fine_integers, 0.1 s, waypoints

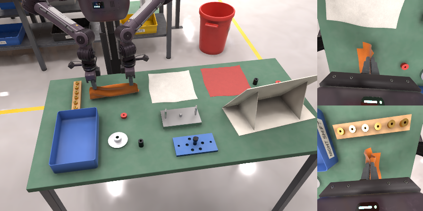R 531 -91 945, 0 0 -100, -100 0 0, 2. L 531 102 946, 0 0 -100, 100 0 0, 2. Base. Camera 1620 112 1872, -69 9 -72, 14 99 -1
53121,-9050,94517,22247,-22163,-68,247,53054,10203,94552,22182,22223,-78,230,0,0,0

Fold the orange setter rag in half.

56092,-9464,91517,22156,-22251,-188,283,56025,9789,91552,22318,22168,66,109,-12,49,5
